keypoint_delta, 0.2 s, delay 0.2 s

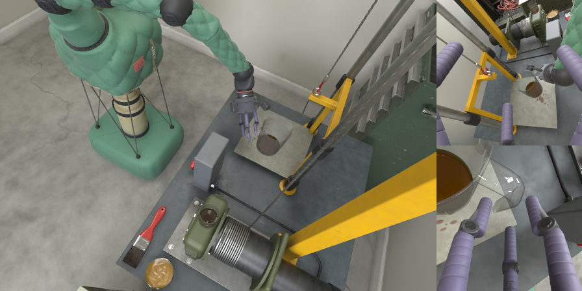R 220 829 564, 21 71 -67, -30 -61 -74, 43. L 245 384 840, -15 26 -95, -98 9 18, 102. Camera 964, 10 85 51, 99 -11 0

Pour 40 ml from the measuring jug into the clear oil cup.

R507535473502500500502500500 L500500500500500501500500501
